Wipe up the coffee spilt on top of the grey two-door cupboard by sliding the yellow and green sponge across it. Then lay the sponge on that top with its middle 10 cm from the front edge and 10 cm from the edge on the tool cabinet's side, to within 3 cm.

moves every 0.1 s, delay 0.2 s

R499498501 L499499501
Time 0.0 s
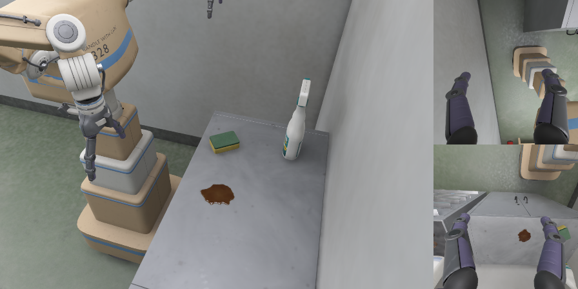C545 R434648393500600500530500596126t500426646i500574647e380565398 L502633580500600500470500404126t500575646i500426647e448555560

hold
R497499498500499499500
R495499494500497497500
R492499489500494496500
R490499485499492494500
R488502481499490493500e477508493
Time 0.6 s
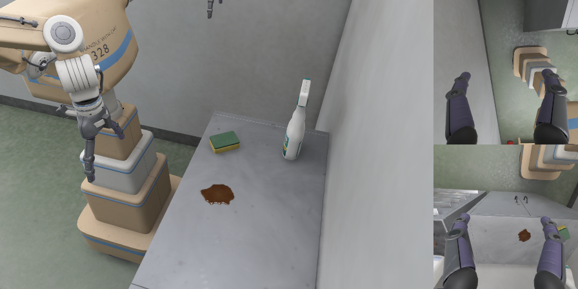C545 R433648391502600500528499596126t500426646i500574647e378566397 L502633580500600500470500404126t500575646i500426647e448555560

R486505481499487492500e473511492
R486509481499484491500e470517490
R487513483499481489500e469523488
R489519487498477488500
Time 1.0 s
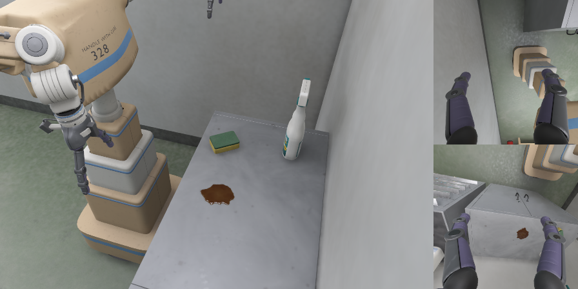C545 R429649383511599501513498599126t500426646i500574647e367570393 L502633580500600500470500404126t500575646i500426647e448555560

R494524493497473487500
R502529501496470486500e478543486
R513533508495467484500e486549485
R524535517492463483500e495553485
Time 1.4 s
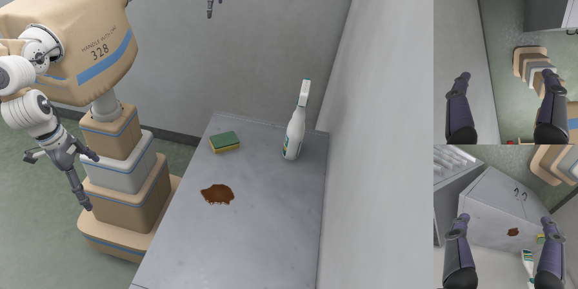C545 R426657378527596506481499598126t500426646i500574647e354582388 L502633580500600500470500404126t500575646i500426647e448555560

R536534528490459481500e505554485
R545530538487456479500e519554487
R552522547483454478500e529549489
R557515556479453477500e539541492 Le502501500
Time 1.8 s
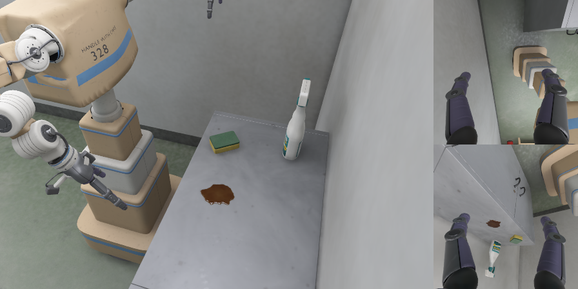C545 R436672384544588516436518575126t500426646i500574647e351603382 L502633580500600500470500404126t500575646i500426647e448556560

R556507561477453477500e547530495
R554498563474452476500e551519498
R549493565470452476500e556511502
R543488562468454477500e556501505
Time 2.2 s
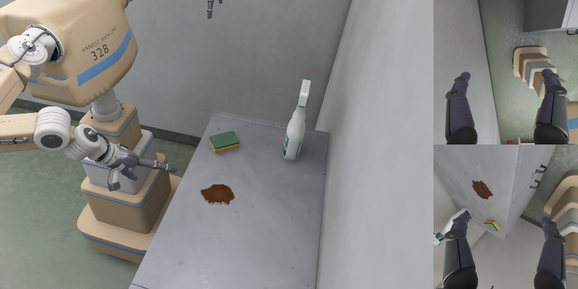C545 R459679405556578528417554513126t500426646i500574647e366621379 L502633580500600500470500404126t500575646i500426647e448556560

R537486558467457477500e553494508
R529486550467460479500e549486511
R523486544467463480500e545480514
R518486535469468482500e537476513
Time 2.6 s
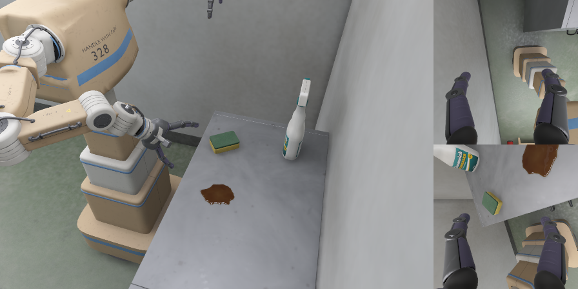C545 R476676428559573533448567447126t500426646i500574647e389622380 L502633580500600500470500404126t500575646i500426647e448556559

R514488528471472484500e531476514
R511489522473475486500e527478514
R508490516477480489500e521479513
R506492511481484491500e516483511
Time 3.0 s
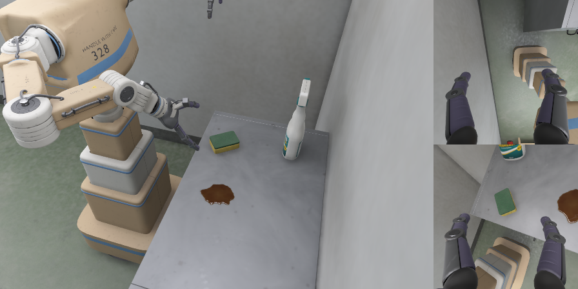C545 R487671446563571530507534406126t500426646i500574647e404613386 L502633580500600500470500404126t500575646i500426647e448556559

R504495506486489494500e512488509
R502496504492494496500e506492505
R500497502496497498500e504498503
hold
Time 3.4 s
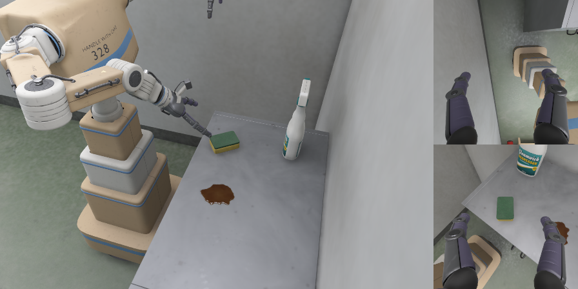C545 R490668451566571526532506405126t500426646i500574647e411605390 L502633580500600500470500404126t500575646i500426647e448556559

hold
hold
hold
hold
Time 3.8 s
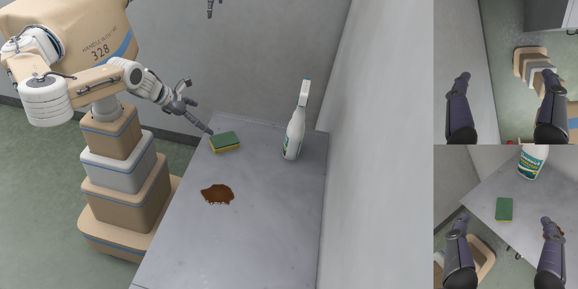C545 R490668451566571525536500407126t500426646i500574647e412604391 L502633580500600500470500404126t500575646i500426647e448556559

R498498501
R498497501
hold
hold
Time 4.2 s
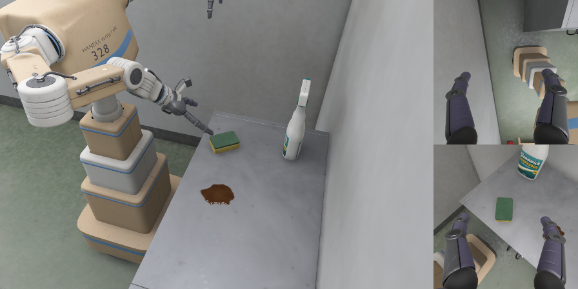C545 R490668451566571525535500406126t500426646i500574647e412604391 L502633580500600500470500404126t500575646i500426647e448556559

hold
R503504503t500508500i500492500
R507511505t500512500i500488500
R514520507500501500500t500511500i500489500
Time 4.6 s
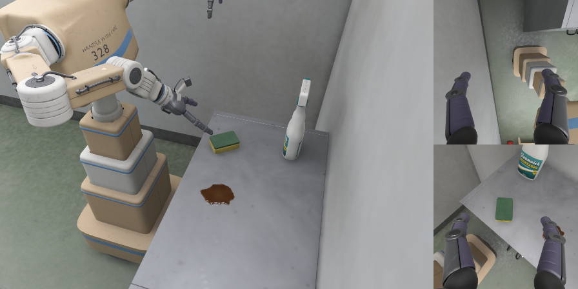C545 R490667451566571525535500406126t500426646i500574647e411604391 L502633580500600500470500404126t500575646i500426647e448556559

R519526509t500509499i500490499
R522530511t500506500i500489500
R522531511t500505500i500491500
R519531510t500506500i500495500
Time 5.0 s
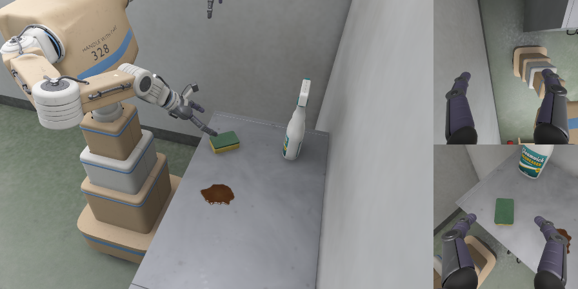C545 R496675453566571525535500406105t500439646i500560647e417609394 L502633580500600500470500404126t500575646i500426647e448556559

R516530508t500503500i500499500
R512527506500501499500t500505501i500485500 L498499501
R509525504t500501500i500499500
R505522503t500503500i500495500
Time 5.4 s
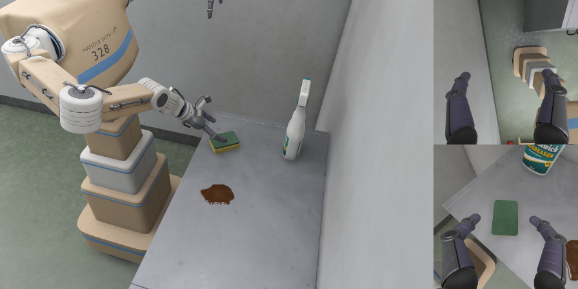C545 R504689457566571524535500406089t500446646i500552647e424618400 L502633580500600500470500404126t500575646i500426647e448556559

R503517502t500501499i500506499e505508507
R501512501e505505507
R501507501i500504500e504501505
hold
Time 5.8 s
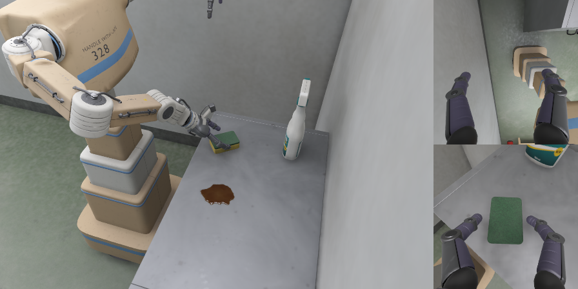C545 R508699459566571524534500406081t500449646i500547647e427624404 L502633581500600500470500404126t500575646i500426647e448556559

hold
R499499500
hold
Rt500507500i500494500
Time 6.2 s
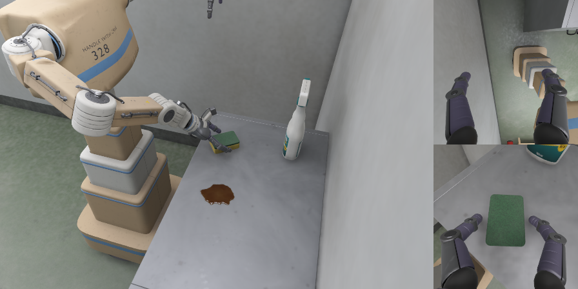C545 R508701459567571524534500406085t500449646i500551647e427624405 L502633581500600500470500404126t500575646i500426647e448556559

Rt500513500i500488500
R500499500
Ri500488500
Rt500505500i500489500
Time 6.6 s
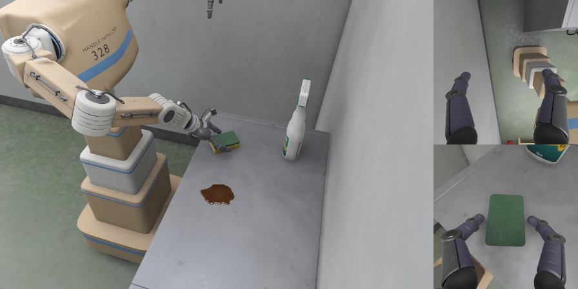C545 R508701459567571524534500406074t500455646i500546647e427625405 L502633581500600500470500404126t500575646i500426647e448556559

R499494498500501500500i500495500
R499489494500504500500t500504500i500495500
R500484485500508500500t500505500i500496500
R501483476500512500500t500505500
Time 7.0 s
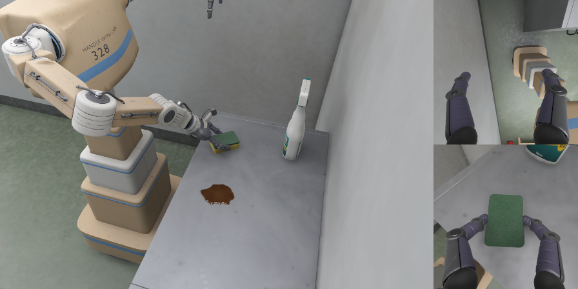C545 R508701458567571524533500406057t500462646i500536647e427624405 L502633581500600500470500404126t500575646i500426647e448556559

R502486468500515500500t500501500i500498499
R503492461500517500500t500513497i500479494
R503496458500518500500t500526492i500461486
R504498458500519500500t500532488i500455480
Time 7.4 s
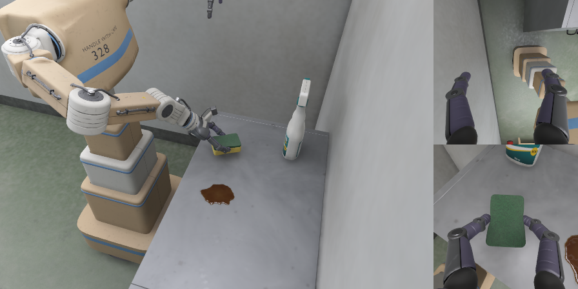C545 R509695449570571513518500402054t500465646i500535647e425621402 L502633581500600500470500404126t500575646i500426647e448556559

R503502462499518500500t500525492i500467487
R502507467499517500500t500515496i500483494
R502511474500517500500t500508499i500492499
R501513483500515500500t500505500i500495500
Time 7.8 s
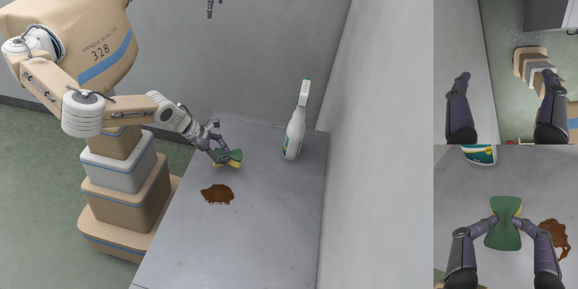C545 R511694433571571498496501400017t500479643i500513641e423621400 L502633580500600500470500404126t500575646i500426647e448556559

R500511491499511500500t500504500i500497500
R499508495499507500500t500504500i500497500
R499504498t500504499i500496499
Rt500504499i500496499
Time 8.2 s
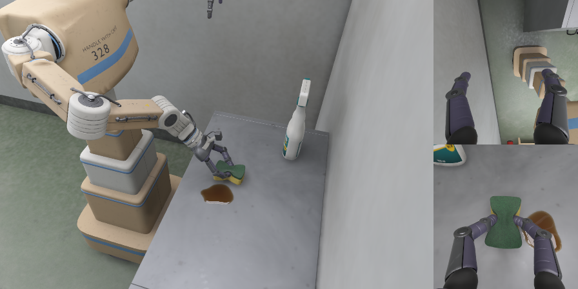C545 R512700423568571481473500404025t500477645i500519646e425625402 L502633580500600500470500404126t500575646i500426647e448556559

Rt500504499i500496499
Rt500504499i500496499
Ri500496499
Rt500504499
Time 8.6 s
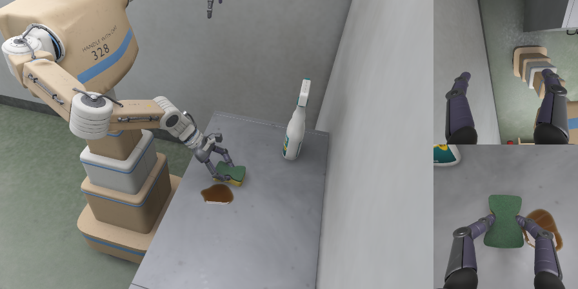C545 R512701422568571479470500405033t500474646i500523647e426626403 L502633581500600500470500404126t500575646i500426647e448556559

R499499499i500495499
R497500492
R494501483
R491501474
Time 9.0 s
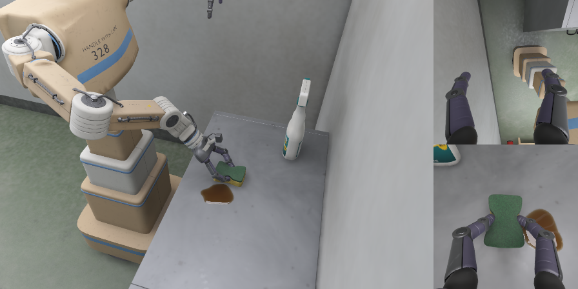C545 R512701422568571479470500405036t500473646i500526647e426626403 L502633581500600500470500404126t500575646i500426647e448556559

R489500468
R488500464
R487500465
R488499465
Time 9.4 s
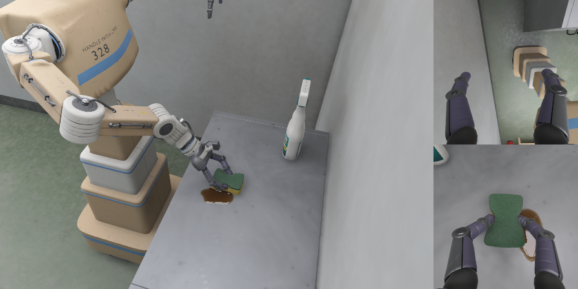C545 R510702413568571479470500405037t500472646i500526647e421625398 L502633581500600500470500404126t500575646i500426647e448556559

R487499465t500505499
R485499468
R482499474
R476500488
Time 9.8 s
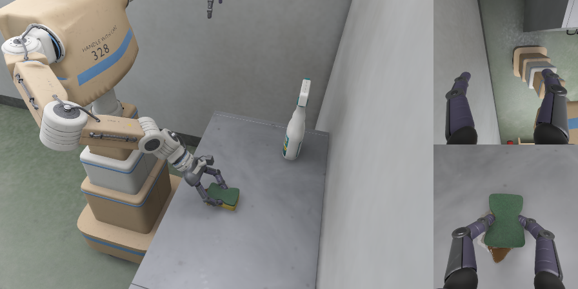C545 R505702398567571479470500405037t500472647i500526647e413623391 L502633581500600500470500404126t500575646i500426647e448556559

R473500504
R481500520i500494499
R493500530
R504499535
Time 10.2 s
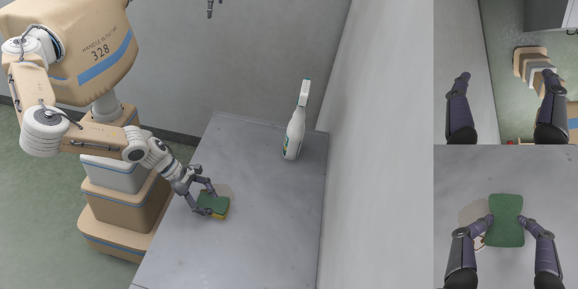C545 R497702393568570479470500405038t500472647i500527648e404623386 L502633580500600500470500404126t500575646i500426647e448556559

R509499538
R510499538
R510499538e526502517
R510499537e526503519
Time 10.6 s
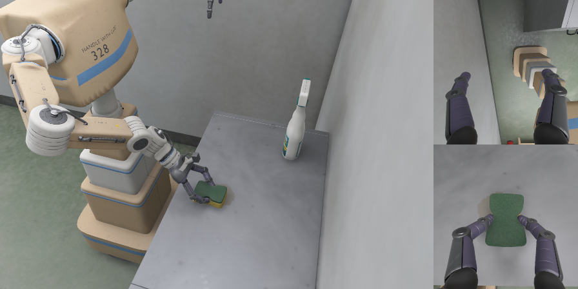C545 R496702403568571479470500405039t500472646i500528648e409624389 L502633580500600500470500404126t500575646i500426647e448556559

R509499533e523503518
R507499526
R504499518
R501499510
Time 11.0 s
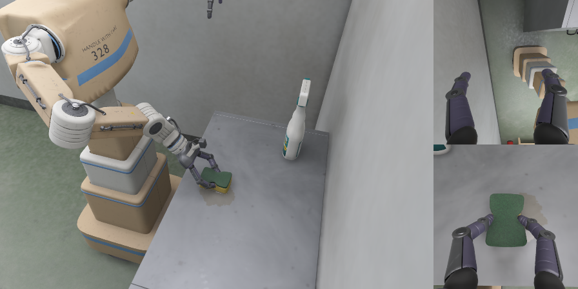C545 R500702417568571479470500405039t500473646i500528648e418625396 L502633580500600500470500404126t500575646i500426647e448556559

hold
hold
hold
R498493499
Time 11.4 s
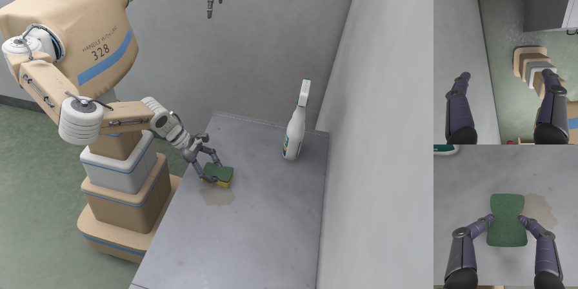C545 R502702423568571478470500405039t500473646i500528648e421625399 L502633581500600500470500404126t500575646i500426647e448556559

R496486493
R493481481500501500500
R489480469500503500500
R485486459501504500500
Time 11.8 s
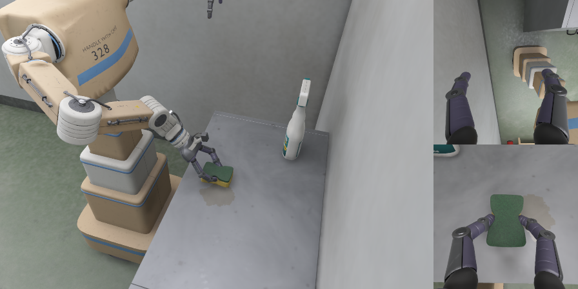C545 R501699421567571479470500404039t500472646i500528648e420624397 L502633581500600500470500404126t500575646i500426647e448556559

R483493453500504500500
R482498451500504500500
R482498451500504500500
R483498452500505500500
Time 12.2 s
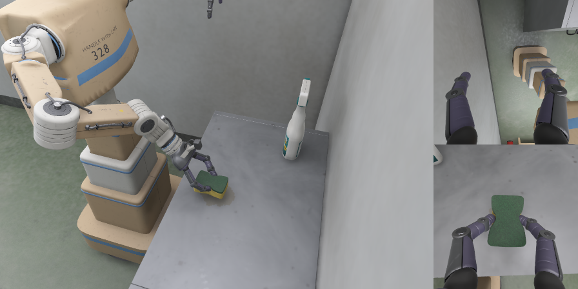C545 R497694408566571477466500406039t500472646i500528648e410620389 L502633580500600500470500404126t500575646i500426647e448556559

R483498452500505500500
R483498451499505499500
R482498451499505499500
R482499451500505500500
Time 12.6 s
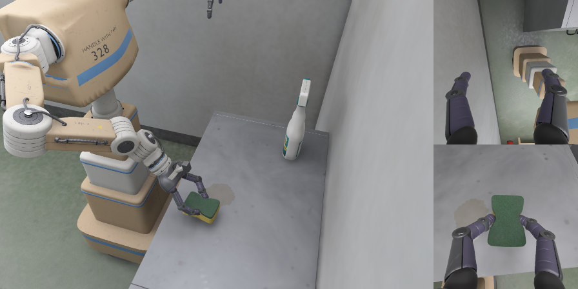C545 R489694385564571472460500408039t500472646i500528648e397619383 L502633580500600500470500404126t500575646i500426647e448556559

R483499452500505500500
R483499454499504500500e488497497
R484502457499504500500
R487507464500504500500
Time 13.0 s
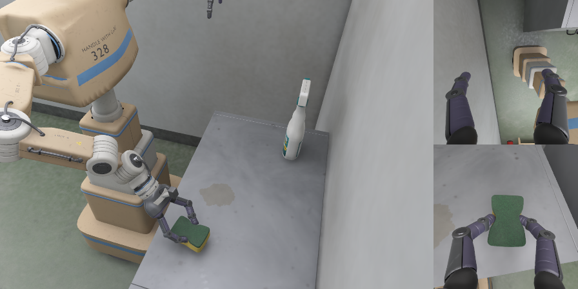C545 R482695364563571467453500411039t500472646i500528648e388619380 L502633580500600500470500404126t500575646i500426647e448556559

R490512474500504500500
R493511484
R495509492
R498504498
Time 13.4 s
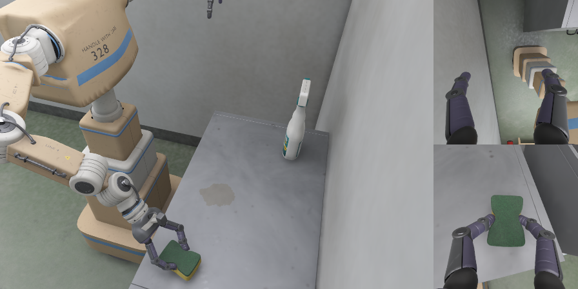C545 R477698348561571464449500414039t500472646i500528648e385620380 L502633580500600500470500404126t500575646i500426647e448556559

hold
R499499501
hold
Ri500493498
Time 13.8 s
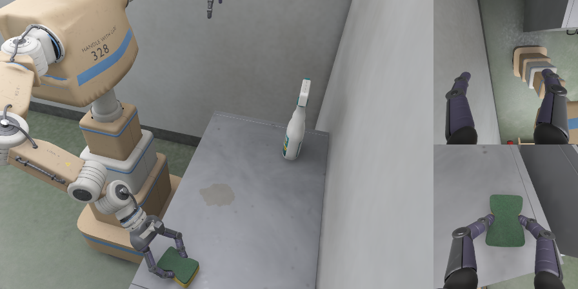C545 R476701346560571463448500414039t500472646i500528648e386621380 L502633580500600500470500404126t500575646i500426647e448556559

Rt500498500i500500499
Rt500486501i500513500
Rt500478500i500521499
Rt500481499i500520499
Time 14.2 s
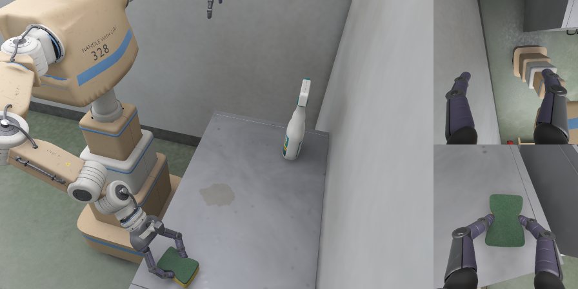C545 R476701345560571463448500414041t500471647i500529648e386621380 L502633580500600500470500404126t500575646i500426647e448556559

hold
Rt500496499i500505499
hold
R499496502
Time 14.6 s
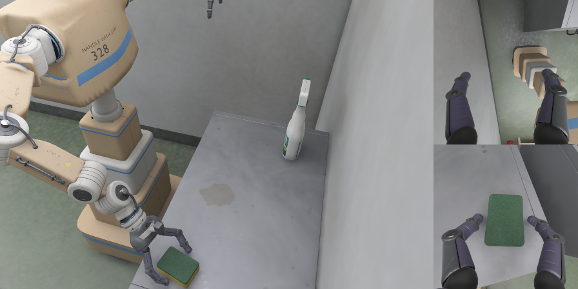C545 R476701345560571463448500414084t500449646i500550647e386621380 L502633580500600500470500404126t500575646i500426647e448556559

R497489503
R494479505
R488466508
R482455512
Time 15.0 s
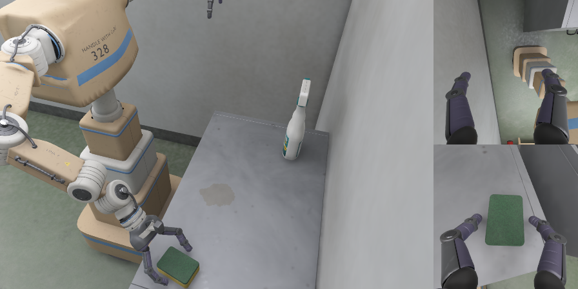C545 R476700346560571463448500414086t500448646i500551647e385621380 L502633580500600500470500404126t500575646i500426647e448556559

R477452515
R476455515
R480465512
R486475509
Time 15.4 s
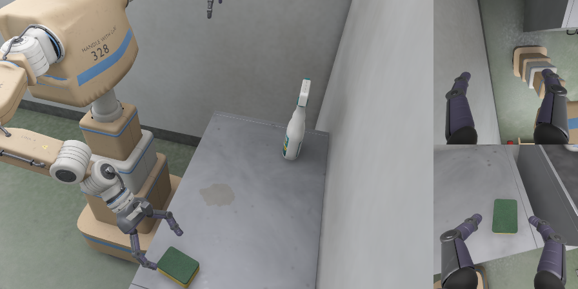C545 R471686349561570463448500414086t500448646i500551647e374615378 L502633580500600500470500404126t500575646i500426647e448556559

R493487506
R497494503
hold
L499499502
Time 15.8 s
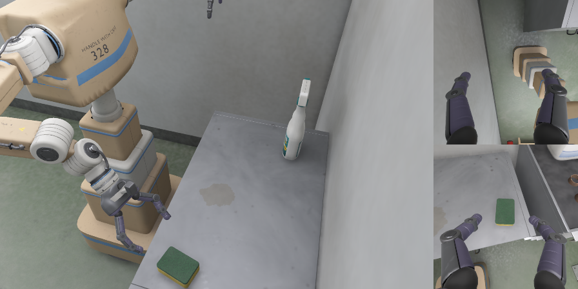C545 R463674353561571463448500414086t500448646i500551647e366614378 L502633580500600500470500404126t500575646i500426647e448556559

hold
hold
R500498502
hold
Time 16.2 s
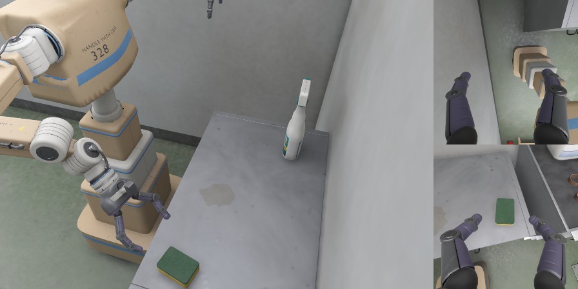C545 R463674353560571463448500414086t500448646i500551647e366613378 L502633580500600500470500404126t500575646i500426647e448556560

R500498502
R499498502
hold
hold
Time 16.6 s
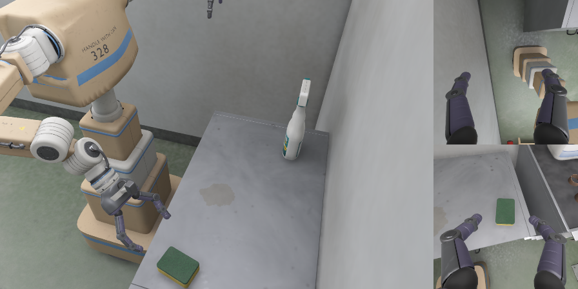C545 R464674353560571463448500414086t500448646i500551647e367613378 L502633580500600500470500404126t500575646i500426647e448556560

hold
hold
hold
hold
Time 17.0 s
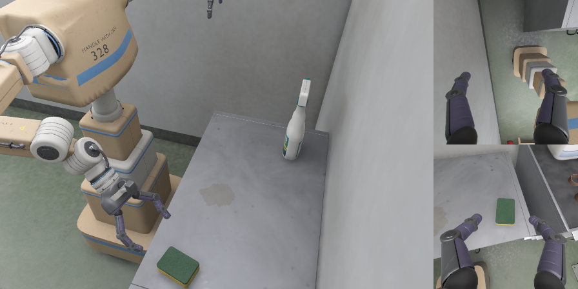C545 R464673354560571463448500414086t500448646i500551647e366613378 L502633580500600500470500404126t500575646i500426647e448556560

hold
hold
hold
hold
